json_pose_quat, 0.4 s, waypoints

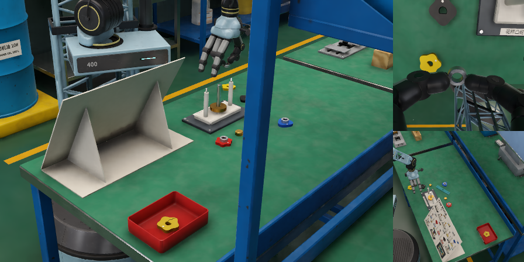R 301 400 977, 1 -3 -100, 43 -90 3, 18, tips 0 -23 158, 30 95 176, 0 18 160, -30 94 176. Base. Camera 1905 -309 1640, -83 31 -47, 34 94 2
{"arm": {"position": [0.301, 0.400, 0.977], "rotation": [0.016, 0.975, 0.221, 0.001], "gripper": 0.018, "thumb": [0.000, -0.023, 0.158], "index": [0.030, 0.095, 0.176], "middle": [0.000, 0.018, 0.160], "ring": [-0.030, 0.094, 0.176]}, "base": [0.000, 0.000, 0.000]}

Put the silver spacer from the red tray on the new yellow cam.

{"arm": {"position": [0.233, 0.431, 0.914], "rotation": [0.014, 0.982, 0.189, 0.000], "gripper": 0.003, "thumb": [0.000, -0.014, 0.153], "middle": [0.000, 0.003, 0.152]}}
